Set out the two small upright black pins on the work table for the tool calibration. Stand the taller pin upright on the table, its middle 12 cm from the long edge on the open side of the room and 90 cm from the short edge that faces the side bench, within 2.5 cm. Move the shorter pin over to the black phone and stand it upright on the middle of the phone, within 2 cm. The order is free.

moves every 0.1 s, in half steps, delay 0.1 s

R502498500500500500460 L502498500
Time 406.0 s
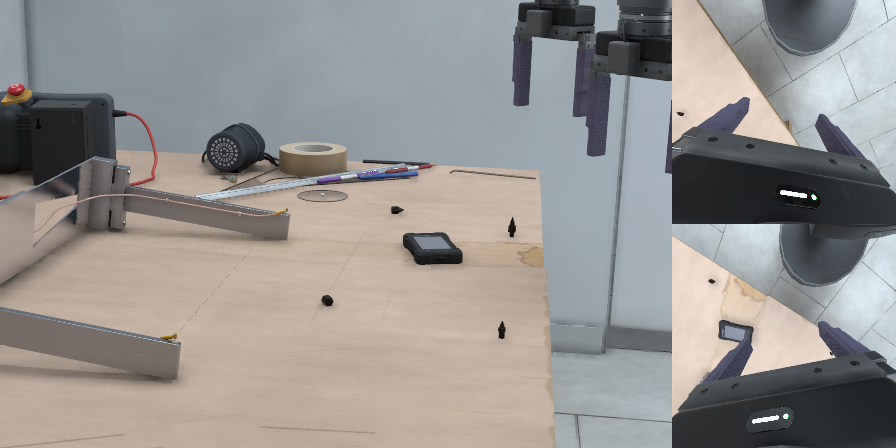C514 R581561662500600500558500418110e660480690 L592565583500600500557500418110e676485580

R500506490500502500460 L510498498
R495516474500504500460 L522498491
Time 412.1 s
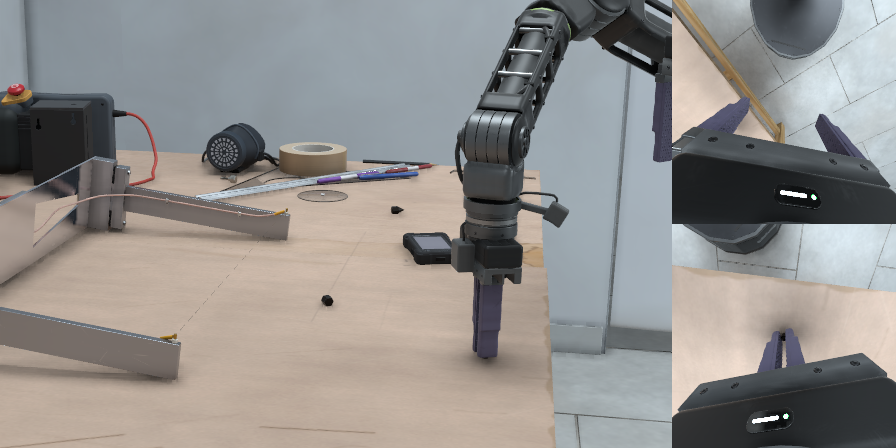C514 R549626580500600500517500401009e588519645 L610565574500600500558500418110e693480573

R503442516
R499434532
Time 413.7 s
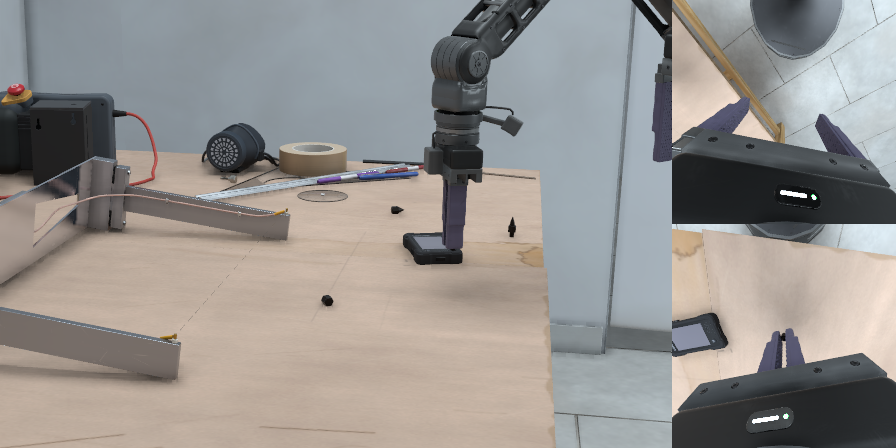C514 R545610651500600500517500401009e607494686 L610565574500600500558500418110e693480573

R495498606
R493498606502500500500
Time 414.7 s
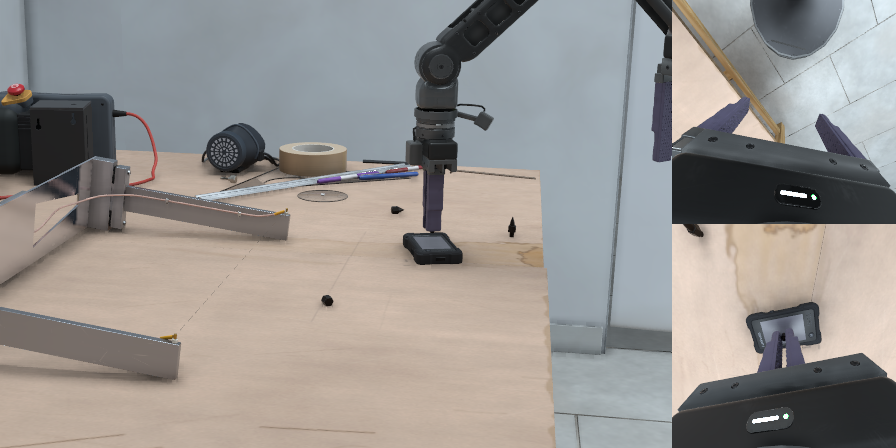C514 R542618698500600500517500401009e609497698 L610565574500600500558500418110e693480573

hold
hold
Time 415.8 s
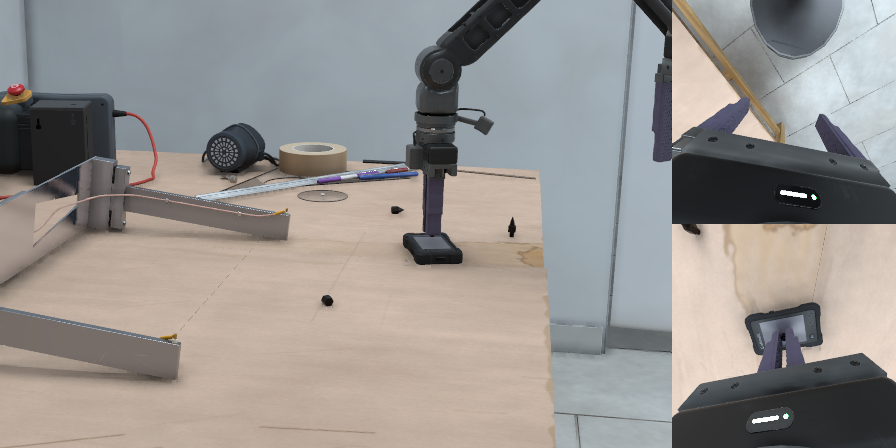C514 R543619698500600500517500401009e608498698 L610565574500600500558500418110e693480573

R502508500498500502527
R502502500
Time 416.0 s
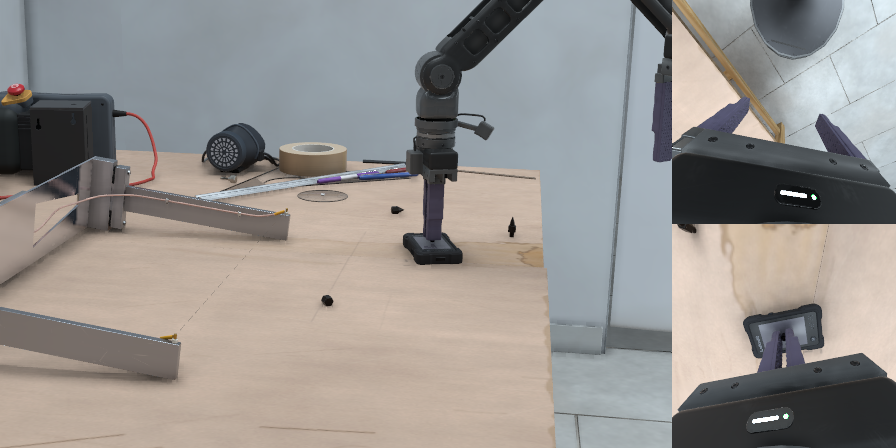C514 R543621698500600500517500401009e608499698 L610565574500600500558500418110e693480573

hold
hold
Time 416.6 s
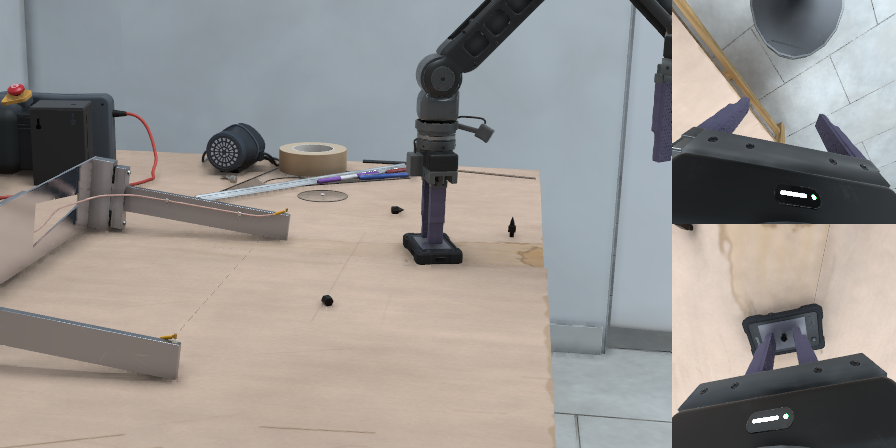C514 R543622698500600500517500401034e608499699 L610565574500600500558500418110e693480573

hold
hold
R502482500
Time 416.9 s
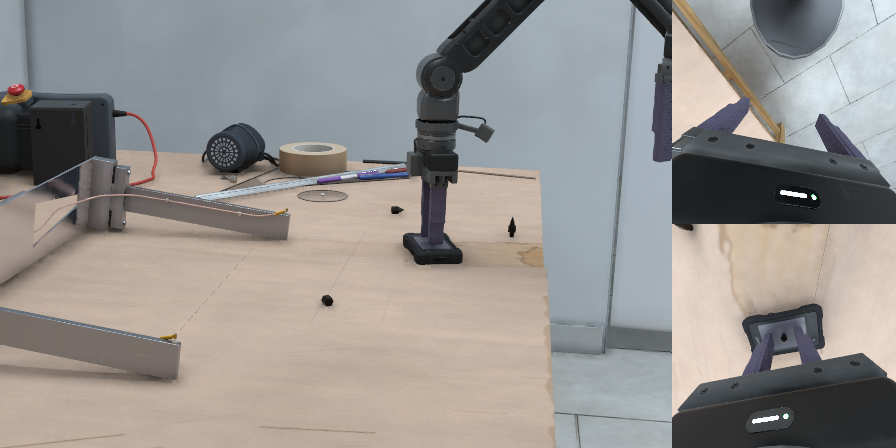C514 R543622698500600500517500401036e608499699 L610565574500600500558500418110e693480573

R502464500
R504446500
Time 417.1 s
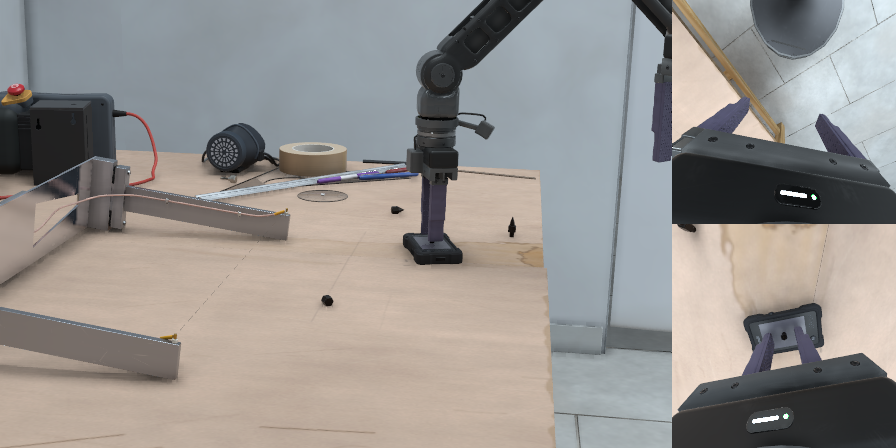C514 R543619698499600500517500401036e608498698 L610565574500600500558500418110e693480573

R506436502502498500500
R516440509
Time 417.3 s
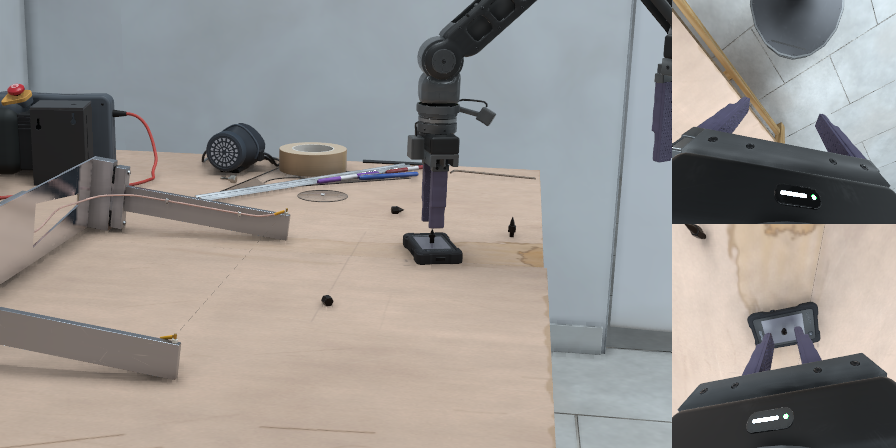C514 R543613698499600500517500401036e611496697 L610565574500600500558500418110e693480573

R529450519500496500500
R543468530
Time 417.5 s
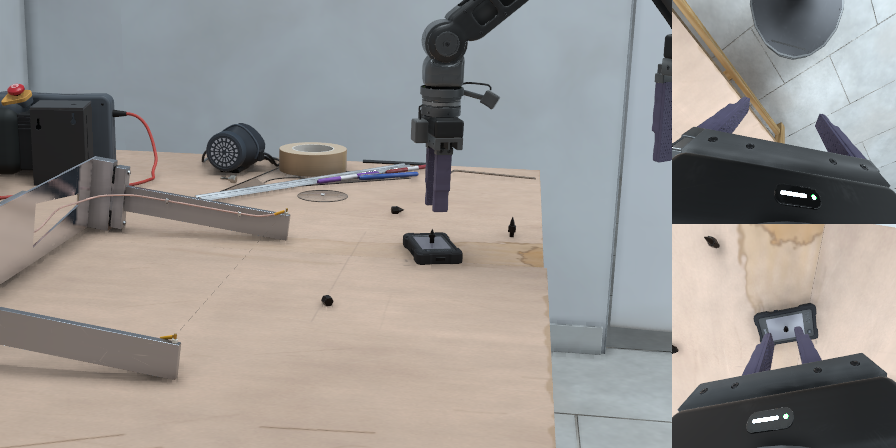C514 R545607699499600500518501402036e615492696 L610565574500600500558500418110e693480573

R556482540500496498500
R568492551500494498500
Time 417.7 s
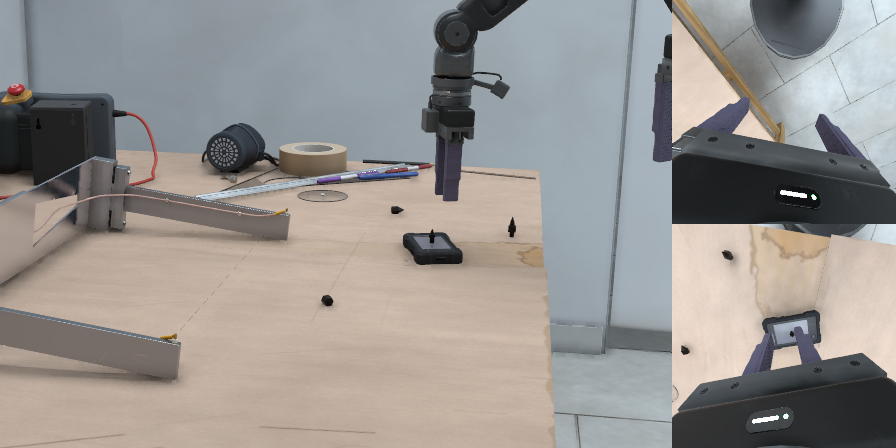C514 R550604703499600500519500402036e620489696 L610565574500600500558500418110e693480573

R579496561500494498500
R583498563500494500500
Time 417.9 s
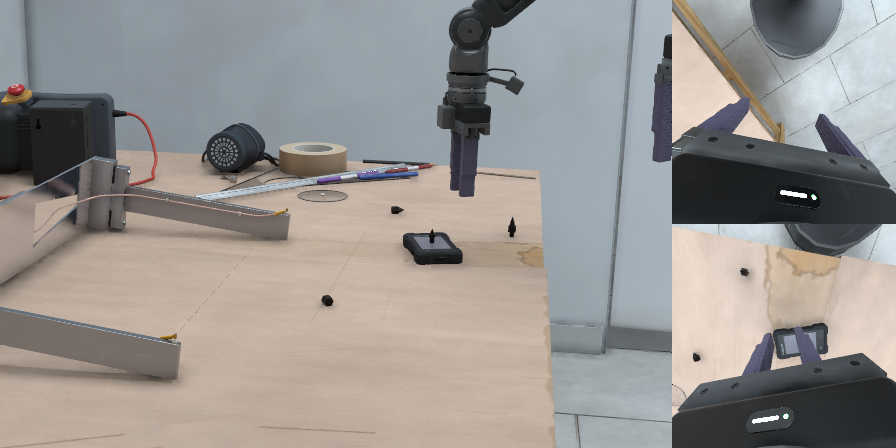C514 R558604709500600500522500402036e624487695 L610565574500600500558500418110e693480573

R583500559500494500500
R574506553500494498500
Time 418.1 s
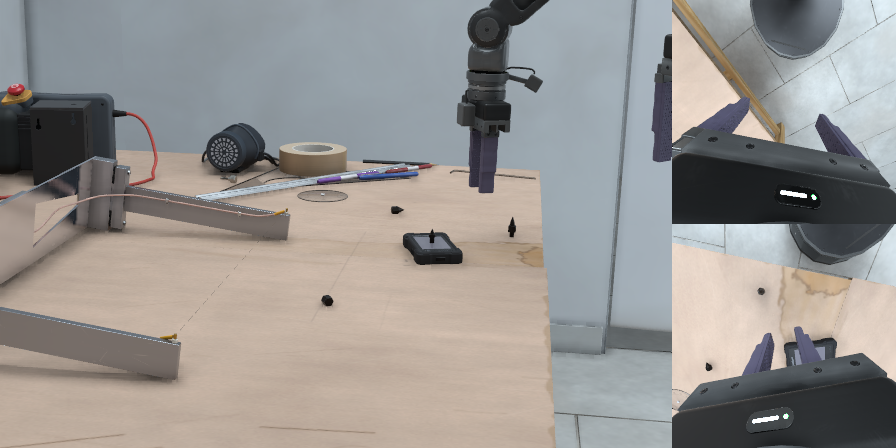C514 R567604716499600500524500403036e629484694 L610565574500600500558500418110e693480573

R562514545500494498500
R547526534502496500500
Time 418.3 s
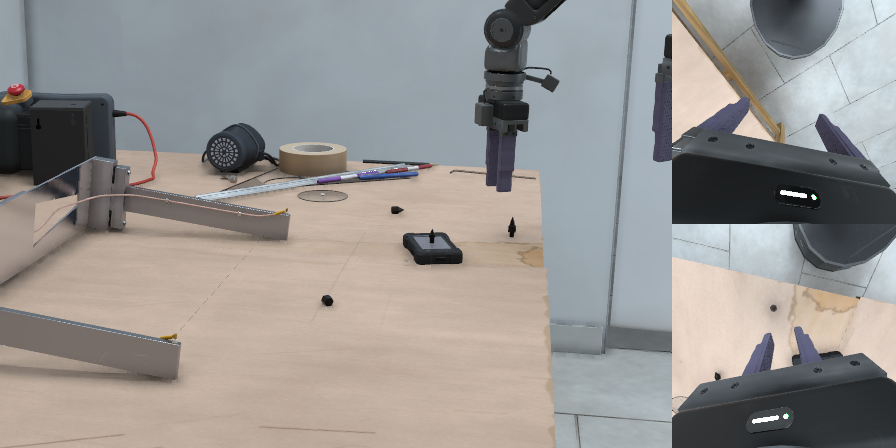C514 R574605721500600500526500404036e633483693 L610565574500600500558500418110e693480573

R533536525502496500500
R519538513
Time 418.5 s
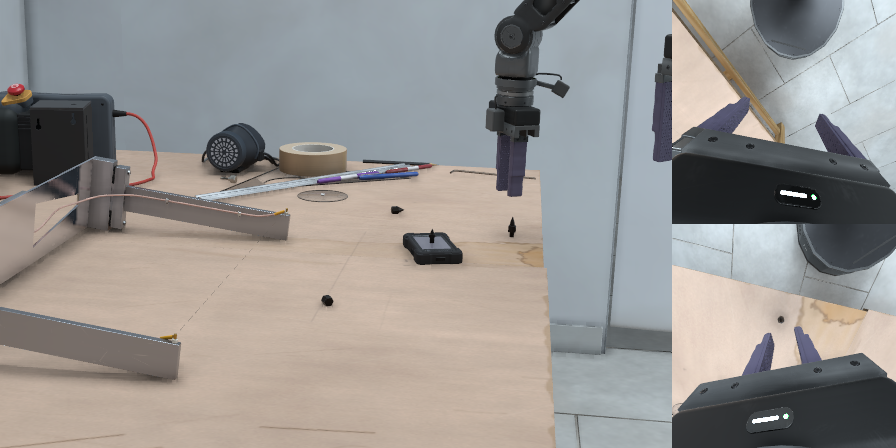C514 R579608724500600500528500404036e634483693 L610565574500600500558500418110e693480573

R508534504500498500500
R504520500
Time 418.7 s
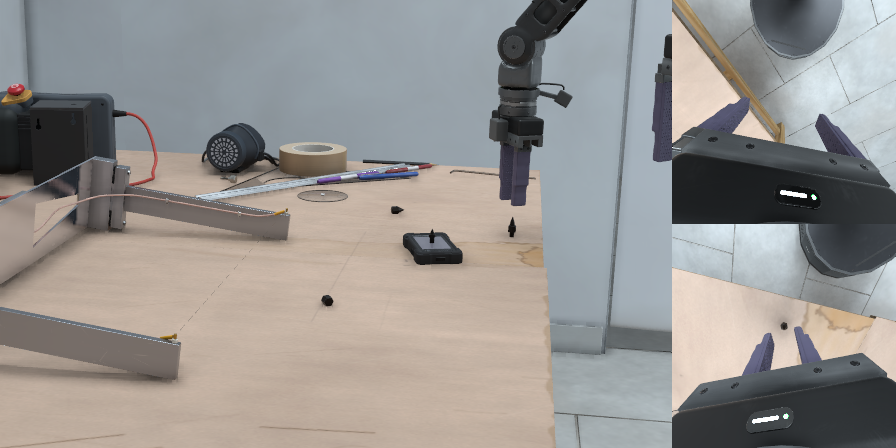C514 R580613726500600500529500404036e632484694 L610565574500600500558500418110e693480573

hold
hold
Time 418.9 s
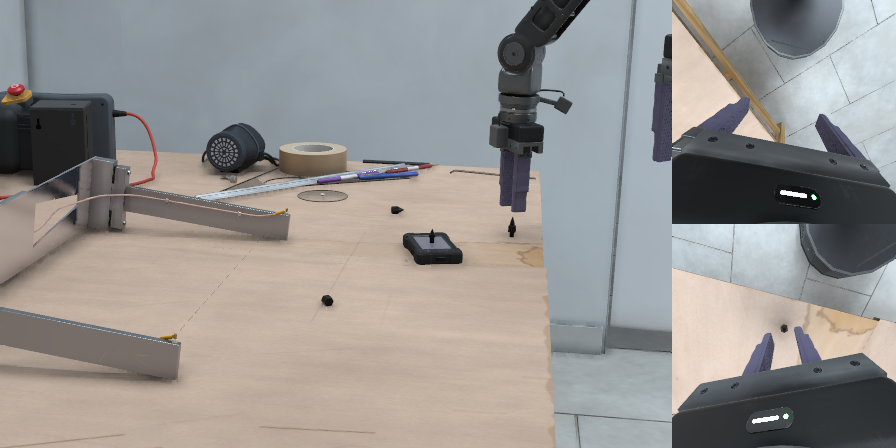C514 R580615726500600500529500404036e630485696 L610565574500600500557500418110e693480573

hold
R502514500
R502530500
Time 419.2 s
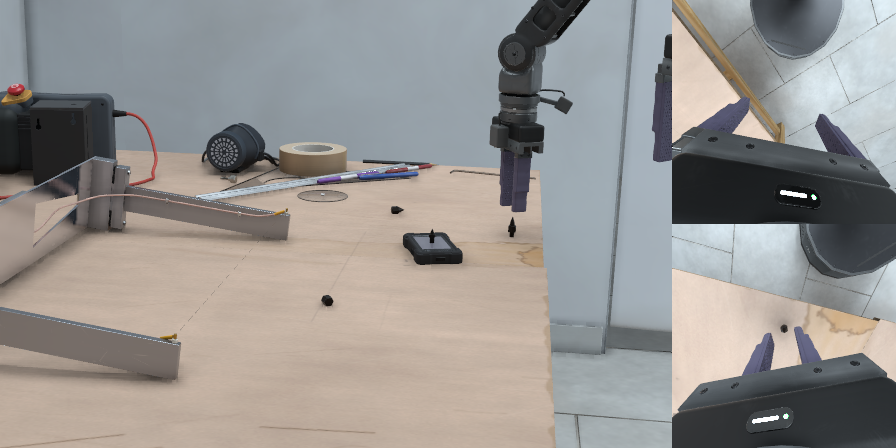C514 R580615726500600500529500404036e630485695 L610565574500600500558500418110e693480573

R502538500
R502540500
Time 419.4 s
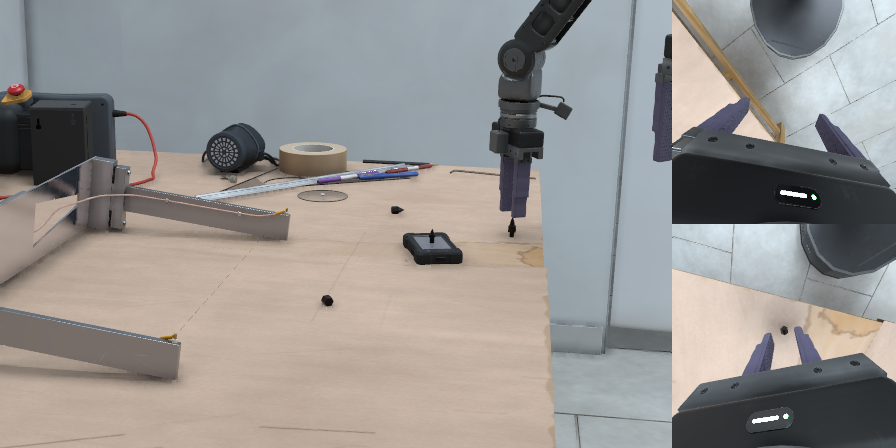C514 R580618726500600500529500404036e628486697 L610565574500600500558500418110e693480573

R502534498
R502522498
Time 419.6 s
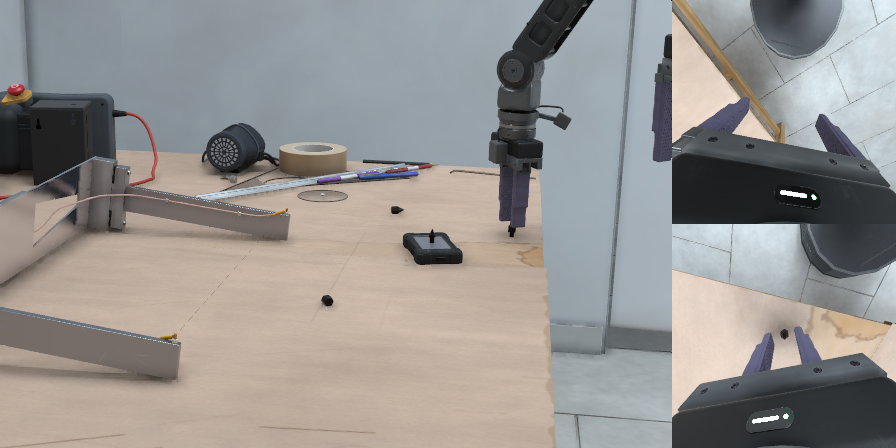C514 R580623726500600500529500404036e626488699 L610565574500600500558500418110e693480573

R502510500
hold
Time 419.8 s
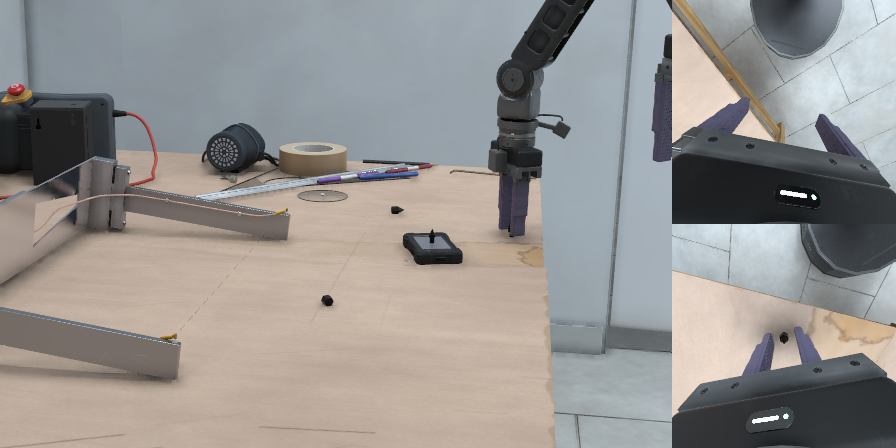C514 R580626726500600500529500404036e624489700 L610565574500600500558500418110e693480573

R502498500
R502498498500500500464
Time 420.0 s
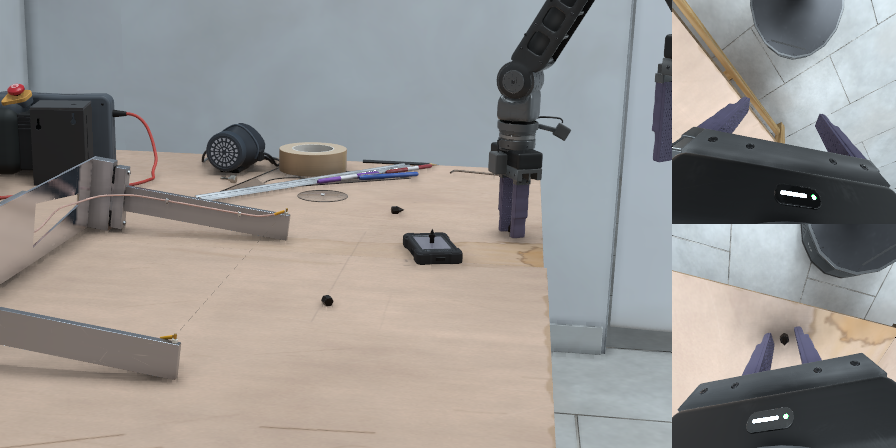C514 R581626726500600500529500404036e624490700 L610565574500600500558500418110e693480573

hold
hold
hold
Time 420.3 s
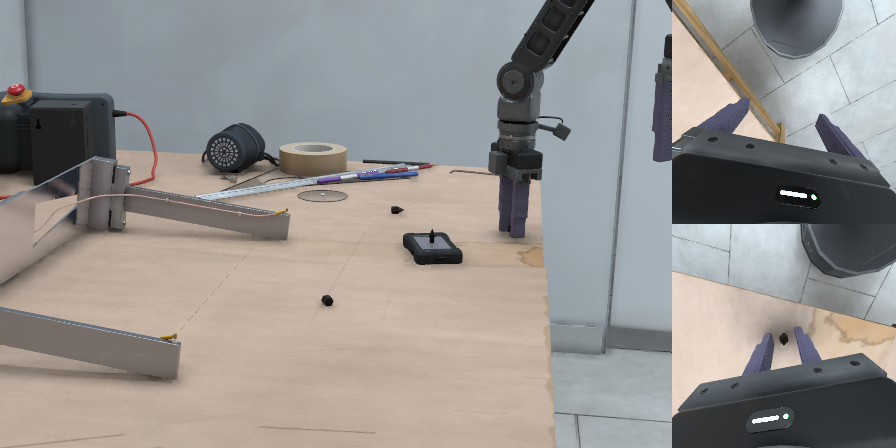C514 R580626726500600500529500404034e624489700 L610565574500600500558500418110e693480573

hold
hold
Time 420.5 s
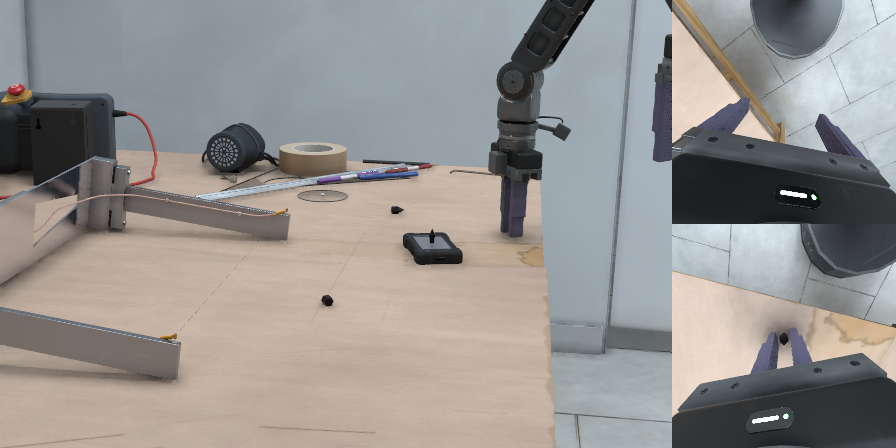C514 R580626725500600500529500404016e624490700 L610565574500600500558500418110e693480573

hold
hold
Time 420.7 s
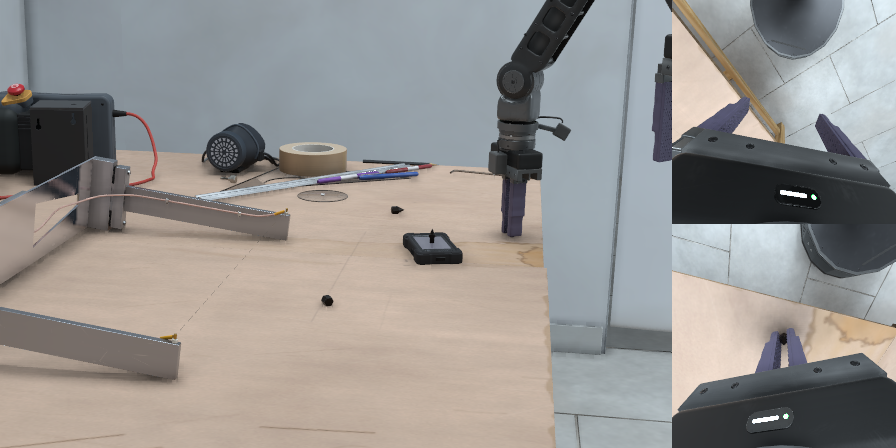C514 R580626725500600500529500404012e624490700 L610565574500600500558500418110e693480573

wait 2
R502482500
R502464498
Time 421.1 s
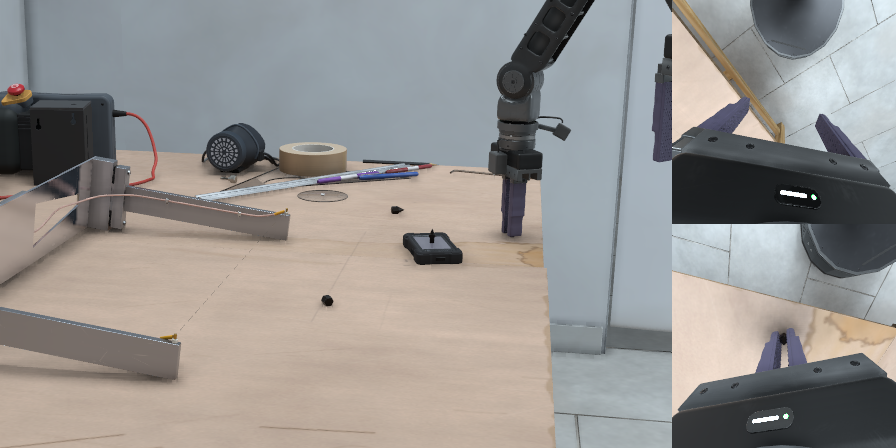C514 R581626726500600500529500404012e624490700 L610565574500600500558500418110e693480573

R498448490
R493442478
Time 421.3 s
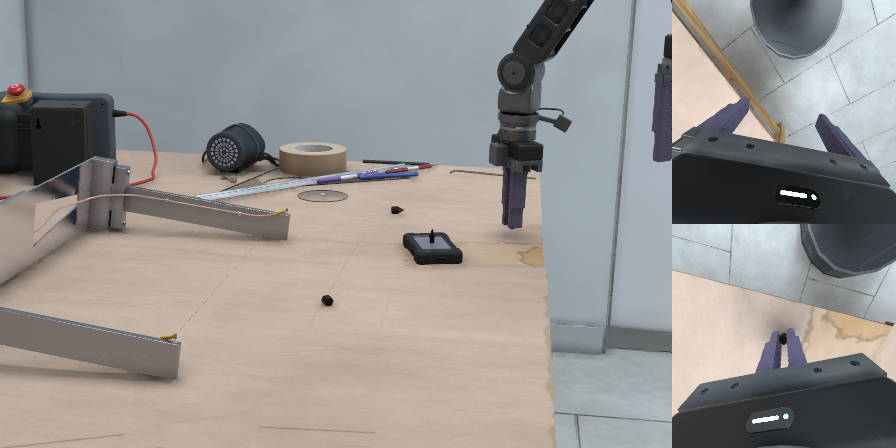C514 R580621725500600500529500404012e626488699 L610565574500600500558500418110e693480573

R488448462
R484460447
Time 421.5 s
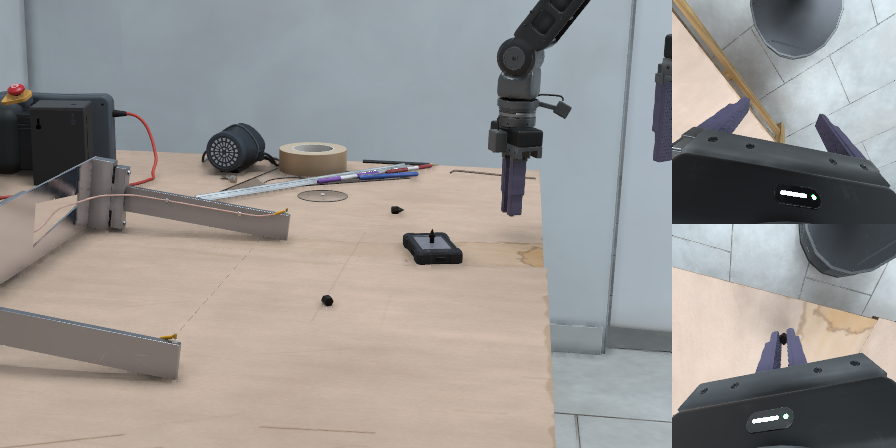C514 R579615722500600501529501404012e630485696 L610565574500600500558500418110e693480573

R475476429
R470490415
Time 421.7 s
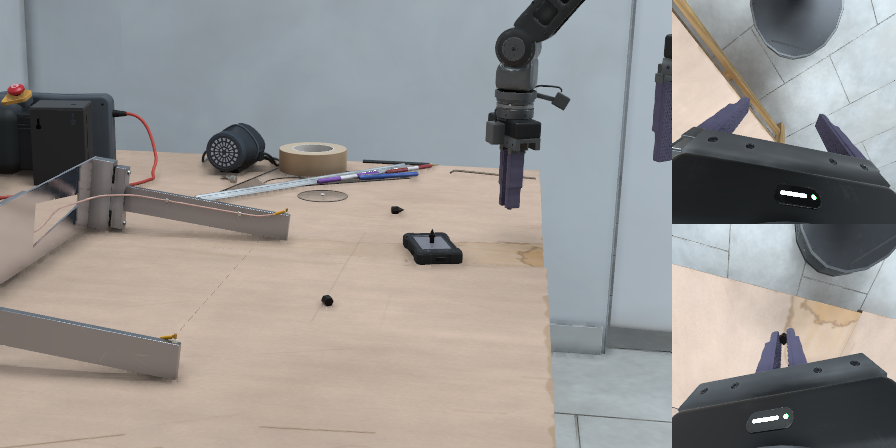C514 R577611716500600501529501404012e632483693 L610565574500600500558500418110e693480573

R466496407
R466498403
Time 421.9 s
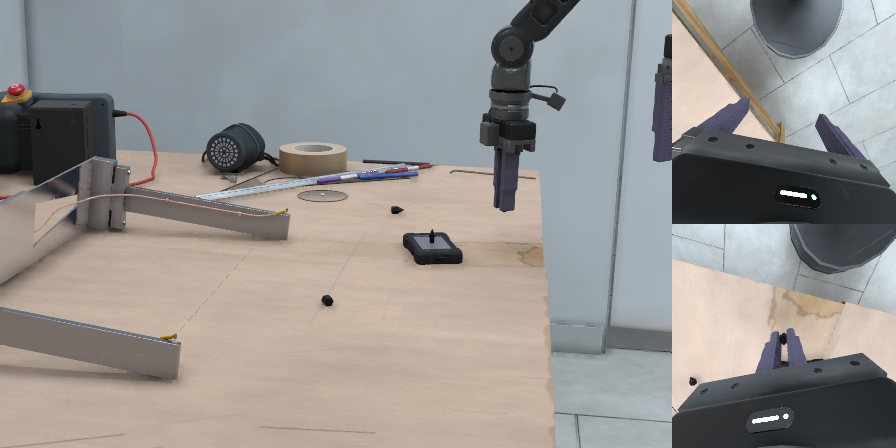C514 R573611706500600501529501404012e632483692 L610565574500600500558500418110e693480573

R466500403
R466500403
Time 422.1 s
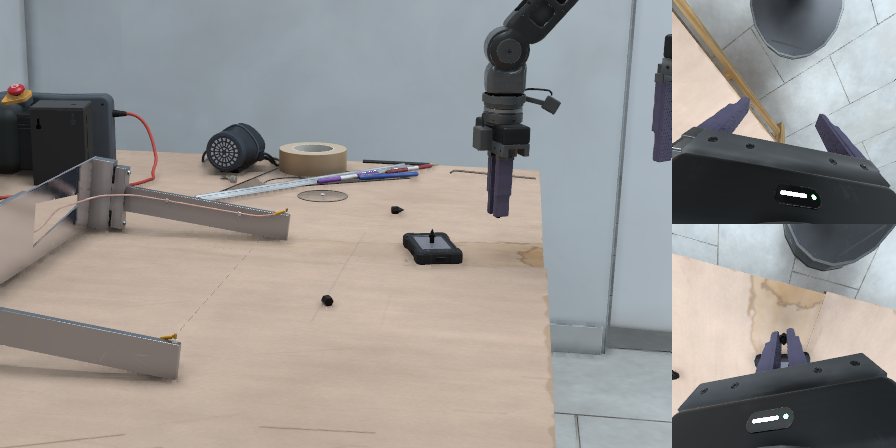C514 R569611695500600501529501404012e630484692 L610565574500600500557500418110e693480573

R466498403
R466498405
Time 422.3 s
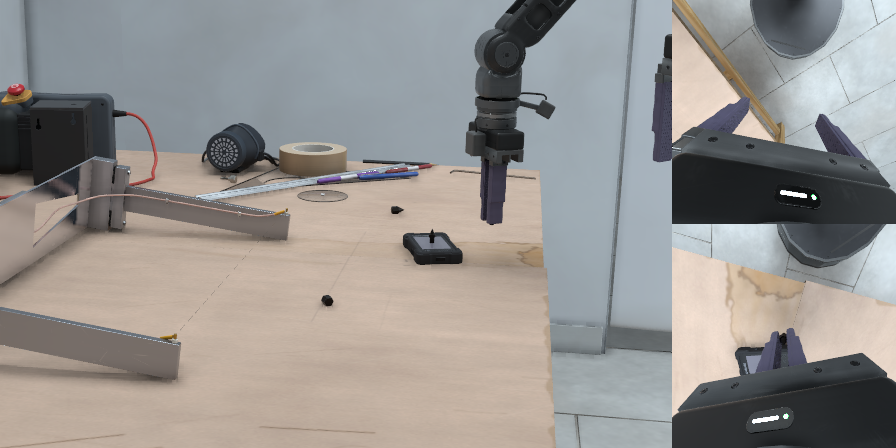C514 R564611685500600501529501404012e627485692 L610565574500600500558500418110e693480573

R468500405
R468500407e454524498
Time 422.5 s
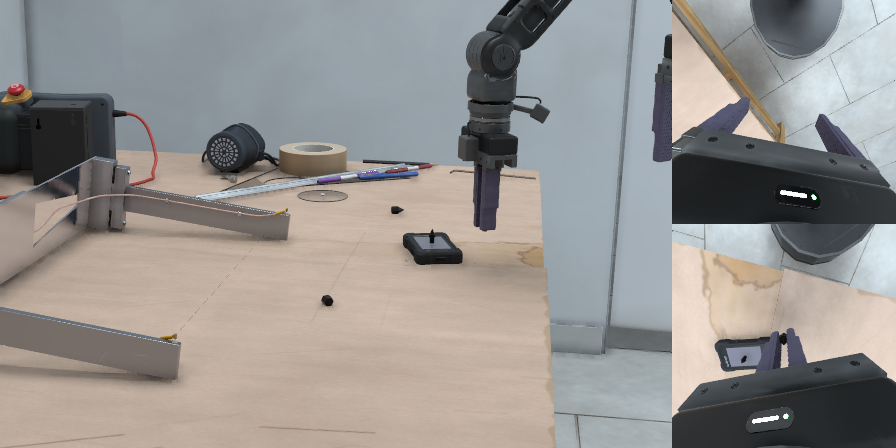C514 R560611675500600501529501404012e623486691 L610565574500600500558500418110e693480573

R470508415500502502500
R475520429
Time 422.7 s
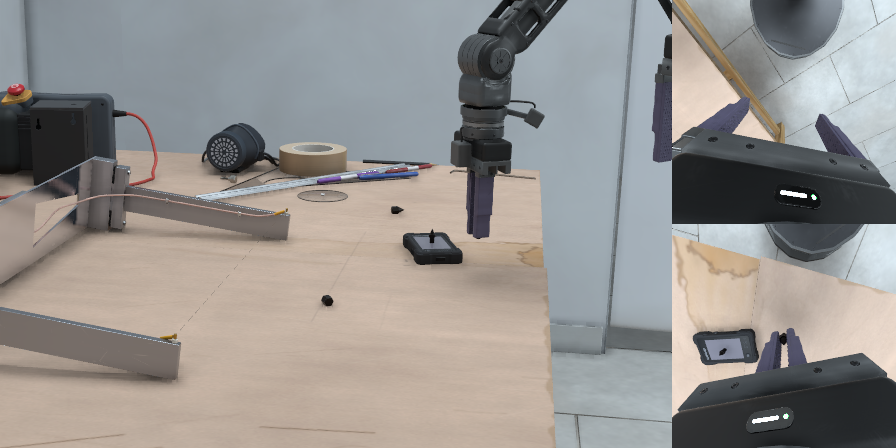C514 R556611665500600501529501404012e618489691 L610565574500600500558500418110e693480573

R482536447
R491548466
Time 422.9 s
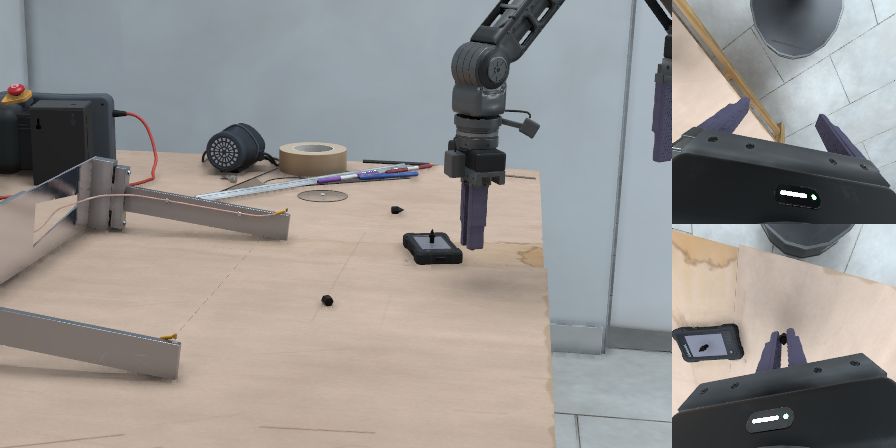C514 R554614657500600501528501404012e612492690 L610565574500600500558500418110e693480573

R495546484
R500534494
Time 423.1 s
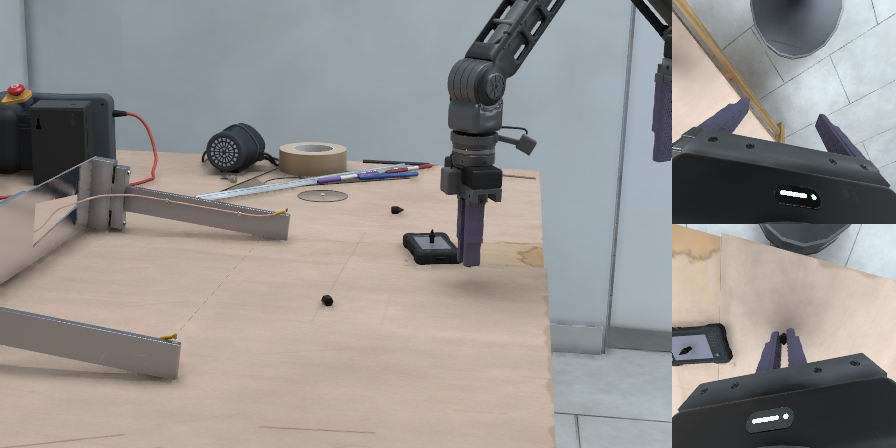C514 R552620654500600501528501404012e607495689 L610565574500600500558500418110e693480573

R502518500
hold
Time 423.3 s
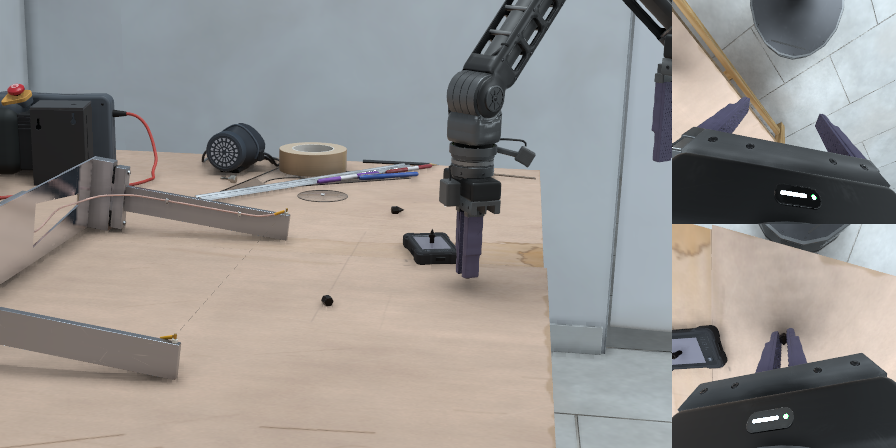C514 R552624654500600501528501404012e604498689 L610565574500600500558500418110e693480573

hold
hold
R502502500
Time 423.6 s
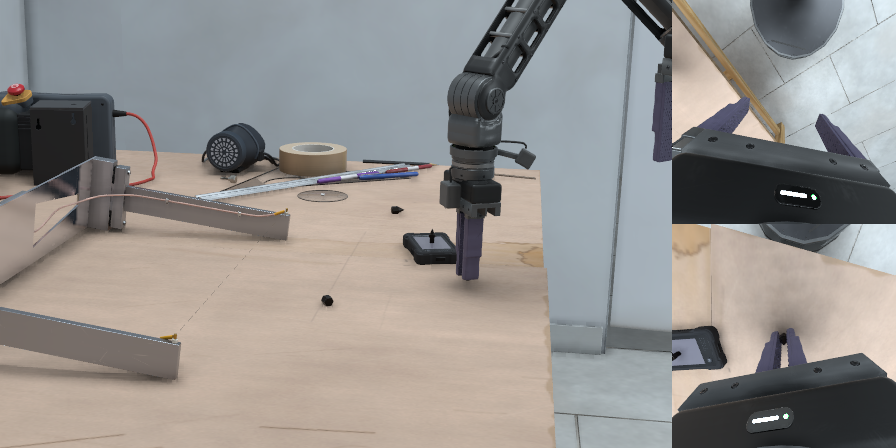C514 R552624654500600501528501404012e604498689 L610565574500600500558500418110e693480573

R502508500498498500500
R502510498
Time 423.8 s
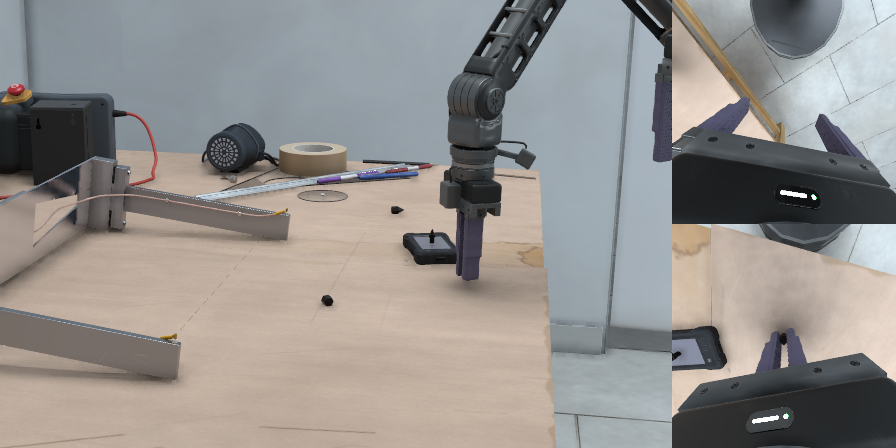C514 R552624654500600501528501404012e603498689 L610565574500600500558500418110e693480573

R504508498
hold
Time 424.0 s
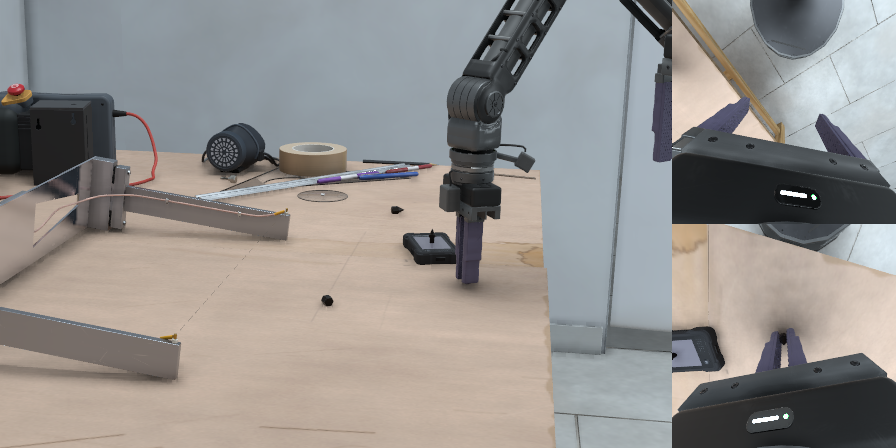C514 R552626654500600500529500404012e603499689 L610565574500600500558500418110e693480573

hold
hold
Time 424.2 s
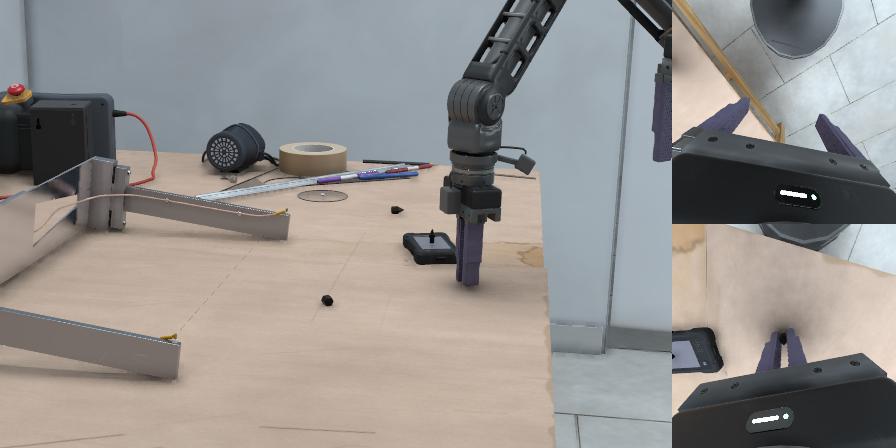C514 R552626654500600500529500404012e602499689 L610565574500600500558500418110e693480573

R502498502500500500524
hold
hold
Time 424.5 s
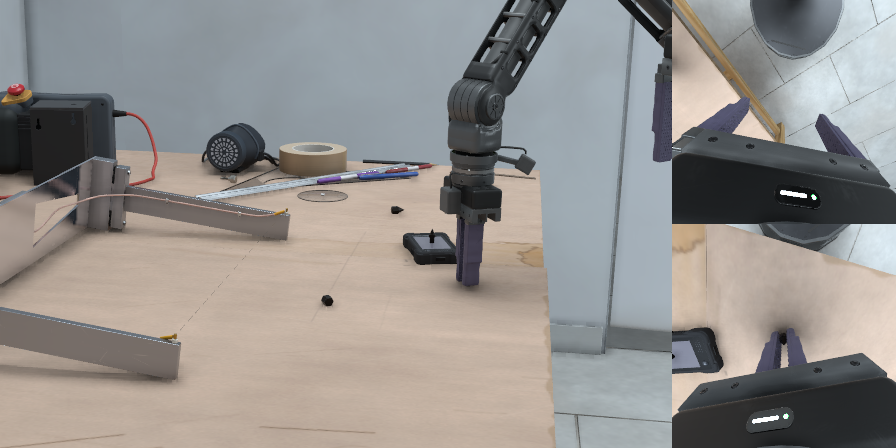C514 R552626654500600500529500404012e603499689 L610565574500600500558500418110e693480573

hold
hold
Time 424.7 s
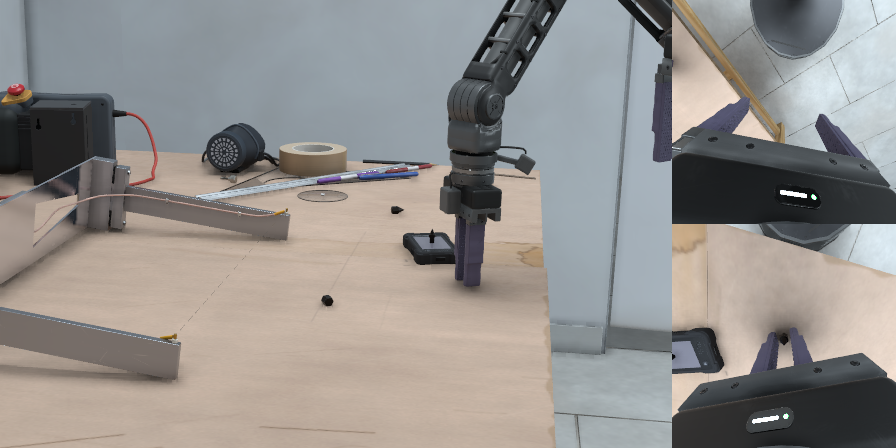C514 R552626654500600500529500404026e603499689 L610565574500600500558500418110e693480573

hold
R502492498500500500540
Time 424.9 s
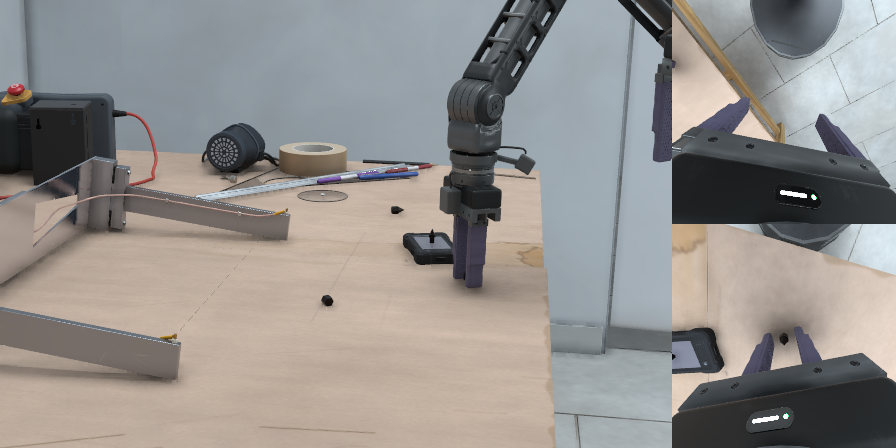C514 R552626654500600500529500404036e603499689 L610565574500600500558500418110e693480573

R502478498500500500540
R502458500500500500540
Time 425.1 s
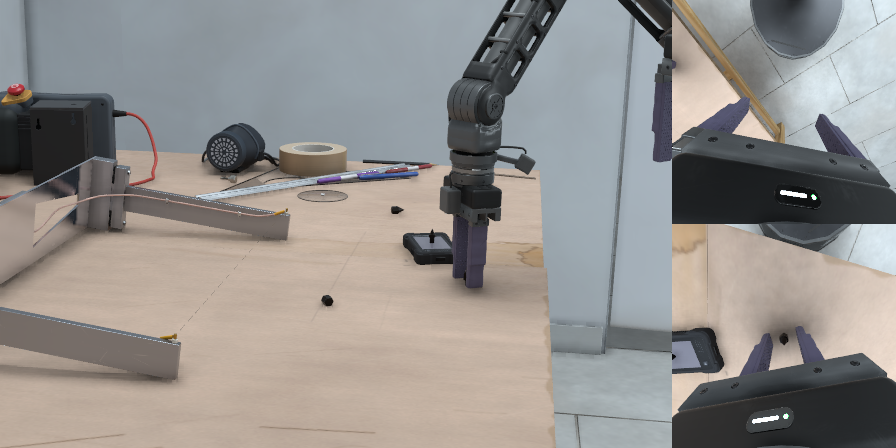C514 R552626654500600500529500404045e603499689 L610565574500600500558500418110e693480573

R502440500500500500540
R502428500500500500540
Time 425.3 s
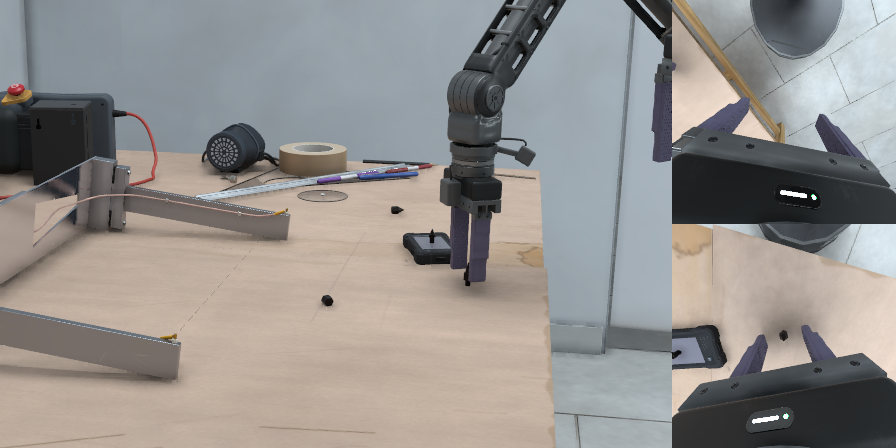C514 R552622654500600500529500404063e605497689 L610565574500600500558500418110e693480573

R502424500500500500538
R502432500
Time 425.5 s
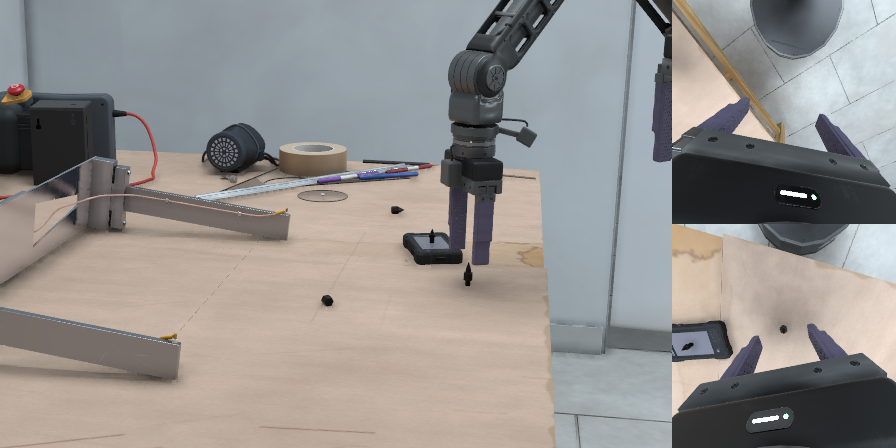C514 R552614654500600500529500404081e610493689 L610565574500600500558500418110e693480573

R502450500
R502470500
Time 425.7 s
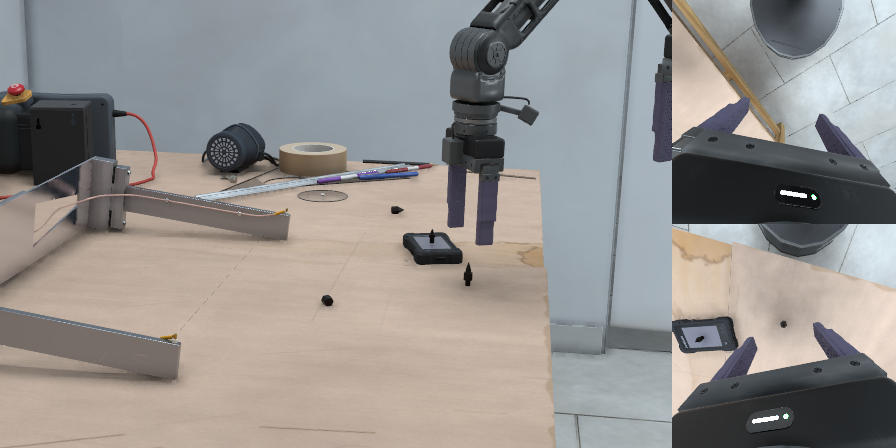C514 R552606654500600500529500404099e614490689 L610565574500600500558500418110e693480573

hold
hold
